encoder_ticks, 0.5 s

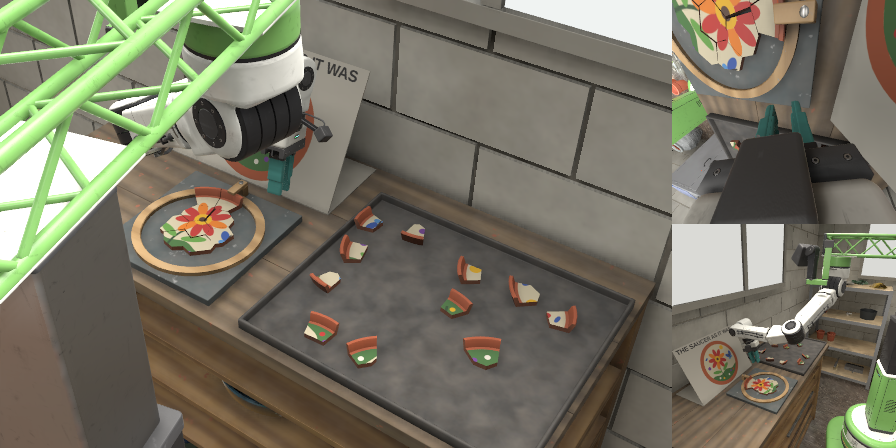R joints -65 59 90 80 -64 -102 -103, 737 153 946, -30 2 -95, 95 -6 -30, 22. Torso joints 593. Base. Camera -504 -438 1970, 72 27 -63, 36 -93 1
1310,2723,3076,2958,1323,892,871,22,593,0,0,2048

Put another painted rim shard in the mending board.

1473,2725,3137,3071,1304,893,793,22,594,0,0,2048
